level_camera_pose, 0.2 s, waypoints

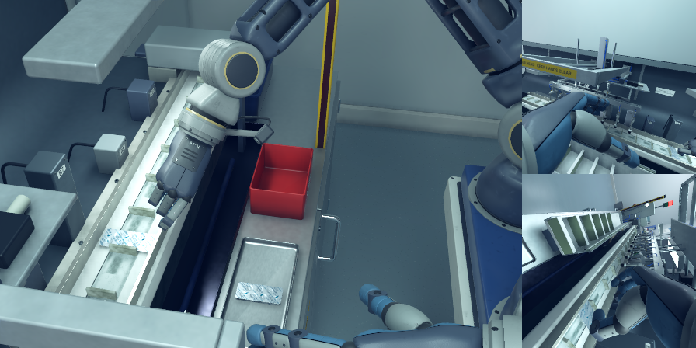R -129 549 558, -43 90 8, -19 0 -98, 30, tips 13 10 91, 13 69 91, 5 36 62, -8 34 55. L 41 342 237, -52 46 72, 84 16 52, 81, tips 13 10 103, 18 -89 104, 3 -89 105, -11 -90 102. Camera 802, 0 65 76, 100 0 0
R468637390457590508481500402030t500500500i500500500m500500500r500500500 L510585309448546572584516552081t500500500i500500500m500500500r500500500

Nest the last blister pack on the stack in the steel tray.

R465640390467594507481501402030 L510585309448546571584516552081
